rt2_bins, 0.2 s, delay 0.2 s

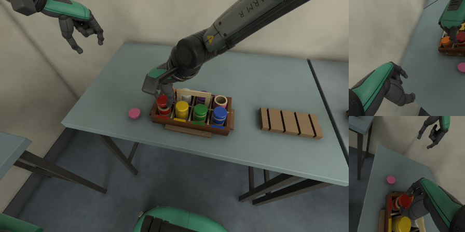R 445 143 84, 0 0 -100, 50 87 0, 21, tips 15 23 125, 16 72 125, 6 45 62, -10 43 56, -22 42 51. L 520 380 188, 10 15 -98, -81 58 1, 30, tips 15 -16 125, 15 -78 126, 7 -44 74, -10 -41 66, -21 -39 60. Base. Camera 159 20 428, 55 18 -81, 24 -97 -5

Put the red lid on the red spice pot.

0 127 128 123 128 128 128 241 128 128 128 128 128 128 128 128 128 128 128 128 128 128 128 128 128 128 128 128 128 173 128 128 128 128 128 128 128 128 128 128 128 128 128 128 128 128 128 128
